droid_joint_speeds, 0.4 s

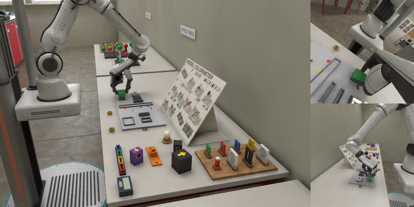R joints -13 24 112 -21 96 160, 413 90 60, 1 0 -100, -100 0 -1, 19, tips 21 39 176, 21 96 178, 10 63 89, -14 61 79, -31 59 72. Torso joints 471. Base. Camera 280 -1331 592, 21 89 -40, 97 -23 -1

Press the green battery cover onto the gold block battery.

[0.00, 0.05, 0.01, 0.04, -0.07, 0.04, 0.97, 0.000, 0.000, 0.000, 0.000, 0.000, 0.000, 0.000, 0.000, 0.000, 0.000, 0.000, 0.000, 0.000, 0.000, 0.000, 0.000, 0.000, 0.000, 0.000]
